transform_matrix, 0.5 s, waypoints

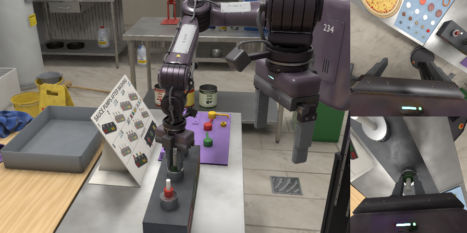R 497 -125 961, 0 0 -100, -63 77 0, 25. L 457 344 1296, 0 0 -100, 0 -100 0, 110. Base. Camera 774 817 1601, -26 -86 -44, -96 29 -2
right matrix: -0.773 -0.634 0.003 0.497 -0.634 0.773 -0.002 -0.125 -0.001 -0.004 -1.000 0.961; gripper: 0.025
left matrix: 1.000 0.000 -0.002 0.457 0.000 -1.000 -0.001 0.344 -0.002 0.001 -1.000 1.296; gripper: 0.110
base: 0.000 0.000 0.000

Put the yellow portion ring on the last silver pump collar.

right matrix: -0.773 -0.634 0.004 0.497 -0.634 0.773 -0.002 -0.125 -0.002 -0.004 -1.000 0.960; gripper: 0.038
left matrix: 1.000 0.000 -0.003 0.456 0.000 -1.000 -0.001 0.344 -0.003 0.001 -1.000 1.296
